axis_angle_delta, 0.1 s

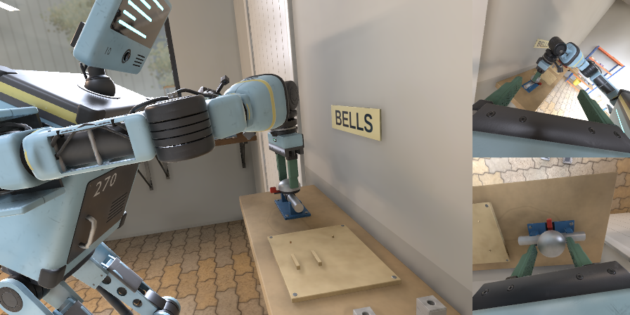R 568 16 81, 0 0 -100, -36 93 0, 59. L 402 256 268, 51 -84 -19, -76 -55 35, 110. Base. Camera 558 -683 315, -16 96 -23, 98 13 -13

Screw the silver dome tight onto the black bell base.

right position: 0.0 0.0 -0.1; rotation: 0.00 0.00 1.00 25.5
left position: 0.0 0.0 0.0
base: 0.0 0.0 0.0
